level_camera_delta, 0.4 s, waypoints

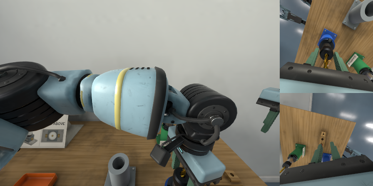R 396 207 211, 1 100 0, 43 -1 -90, 26. L 111 292 146, 1 100 -1, -22 1 98, 49. Head 0 22. Camera 480, 0 37 93, 100 0 0

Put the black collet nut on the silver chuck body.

R500500500 L500500500500397500500 E500500
